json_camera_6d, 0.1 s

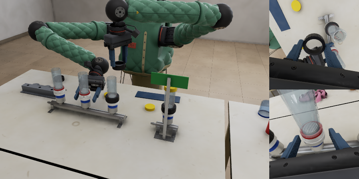R -218 38 1029, -22 75 -63, -97 -11 21, 75. L -66 -117 979, 0 88 48, -70 34 -63, 56. Base. Camera 612, 1 -88 -48
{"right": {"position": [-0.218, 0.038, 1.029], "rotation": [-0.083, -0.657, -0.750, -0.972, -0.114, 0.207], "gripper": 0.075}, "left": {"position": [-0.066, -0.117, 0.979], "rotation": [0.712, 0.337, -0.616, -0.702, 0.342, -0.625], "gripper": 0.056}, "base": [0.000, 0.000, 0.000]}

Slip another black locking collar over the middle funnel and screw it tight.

{"right": {"position": [-0.218, 0.038, 1.030], "rotation": [-0.083, -0.657, -0.750, -0.972, -0.114, 0.207], "gripper": 0.075}, "left": {"position": [-0.130, -0.125, 0.961], "rotation": [0.882, 0.226, -0.413, -0.471, 0.417, -0.777], "gripper": 0.044}, "base": [0.000, 0.000, 0.000]}
